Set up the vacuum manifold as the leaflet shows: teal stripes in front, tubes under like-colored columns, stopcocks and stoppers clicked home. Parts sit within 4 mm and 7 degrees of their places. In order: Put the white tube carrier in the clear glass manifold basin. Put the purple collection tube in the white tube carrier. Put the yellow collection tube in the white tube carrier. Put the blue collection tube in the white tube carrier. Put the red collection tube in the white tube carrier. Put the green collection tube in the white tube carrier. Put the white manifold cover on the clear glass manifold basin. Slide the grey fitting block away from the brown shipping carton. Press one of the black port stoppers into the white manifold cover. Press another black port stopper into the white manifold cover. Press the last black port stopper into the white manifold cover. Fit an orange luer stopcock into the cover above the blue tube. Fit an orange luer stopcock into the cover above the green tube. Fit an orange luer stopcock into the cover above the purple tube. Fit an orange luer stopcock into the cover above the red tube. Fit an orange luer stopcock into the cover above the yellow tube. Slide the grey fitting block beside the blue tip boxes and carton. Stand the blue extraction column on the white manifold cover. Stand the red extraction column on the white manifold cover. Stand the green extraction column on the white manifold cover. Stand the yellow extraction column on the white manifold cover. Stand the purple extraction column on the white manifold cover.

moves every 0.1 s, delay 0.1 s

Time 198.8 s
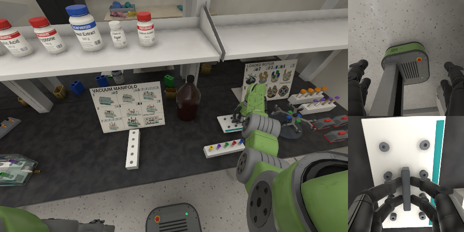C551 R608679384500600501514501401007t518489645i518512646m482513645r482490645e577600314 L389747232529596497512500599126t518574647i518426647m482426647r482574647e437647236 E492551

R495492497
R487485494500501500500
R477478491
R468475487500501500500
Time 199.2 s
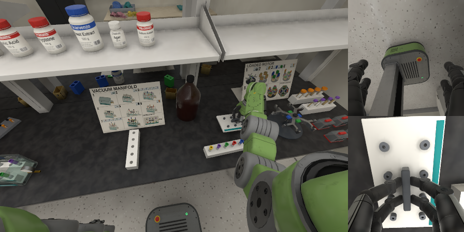C551 R603674382500600501514501401007t518489645i518512646m482513645r482490645e573602311 L389747232529596496512500599126t518574647i518426647m482426647r482574647e437647236 E492551

R463474485499501500500
R462475484499502500500
R465478486
R469482487
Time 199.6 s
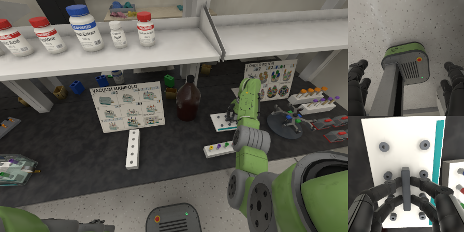C551 R589665377500600501512501401007t518489645i518512646m482513645r482490645e565605303 L389747232529596497512500599126t518574647i518426647m482426647r482574647e437647236 E492551

R478488490
hold
R498498498
hold
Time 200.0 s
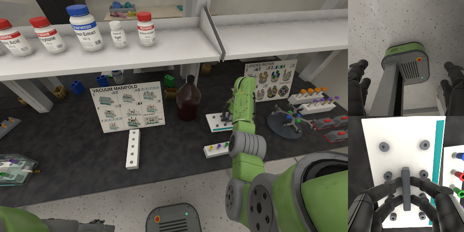C551 R583662375500600500511500401007t518489645i518512646m482513645r482490645e562606300 L390747233529596497512500599126t518574647i518426647m482426647r482574647e437647236 E492551

hold
hold
hold
R499497498
hold
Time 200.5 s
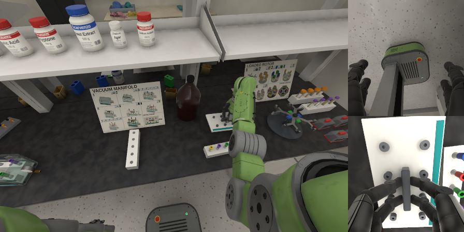C551 R583662375500600500511500401007t518489645i518512646m482513645r482490645e562605300 L389747232529596497512500599126t518574647i518426647m482426647r482574647e437647236 E492551

R499498498
hold
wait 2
B500503500
B499508500
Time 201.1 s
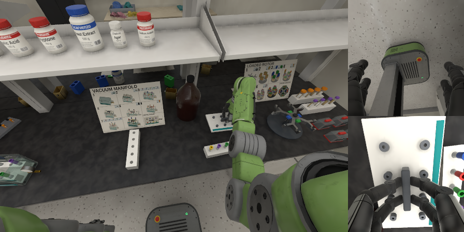C551 R583662374500600500512500401007t518489645i518512646m482513645r482490645e561606300 L389747232529596497512500599126t518574647i518426647m482426647r482574647e437647236 E492551

B499514500
R497496498 B498520500
B497526501
B497531501
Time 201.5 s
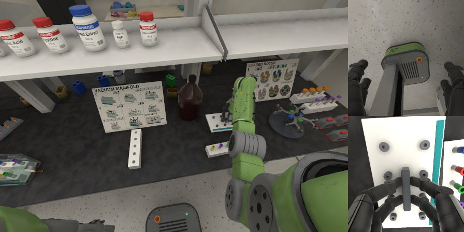C551 R582662374500600500512500401007t518489645i518512646m482513645r482490645e560606300 L389747232529596496512500599126t518574647i518426647m482426647r482574647e436647235 E492551

B497536501
B496541500
B495546500
B495551500
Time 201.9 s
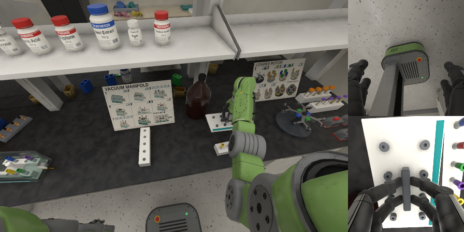C551 R583662374500600500512500401007t518489645i518512646m482513645r482490645e561605300 L389747232529596496512500599126t518574647i518426647m482426647r482574647e436647235 E492551

B495555501
B494558501
B494561501
B494564501
